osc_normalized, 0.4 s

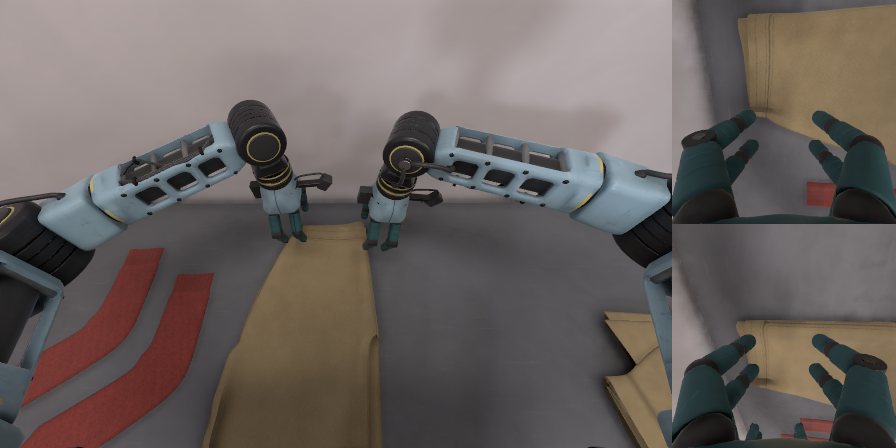R 478 -80 324, 14 11 -98, -99 1 -14, 58, tips 19 -37 131, 19 37 131, -19 37 131, -19 -37 131. L 491 85 333, 14 -10 -98, -99 -1 -14, 58, tips 18 37 131, 19 -37 131, -19 -37 131, -19 37 131. Base. Head 0 49. Camera 131 0 739, 66 0 -75, 0 -100 0

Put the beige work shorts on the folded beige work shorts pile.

[0.219, 0.065, -0.165, -0.002, 0.148, 0.008, -0.04, 0.000, 0.000, 0.000, 0.000, 0.000, 0.000, 0.000, 0.000, 0.000, 0.000, 0.000, 0.000, 0.183, -0.008, -0.188, 0.002, 0.148, -0.001, -0.04, 0.000, 0.000, 0.000, 0.000, 0.000, 0.000, 0.000, 0.000, 0.000, 0.000, 0.000, 0.000, 0.000, 0.000, 0.000, 0.000, 0.000]
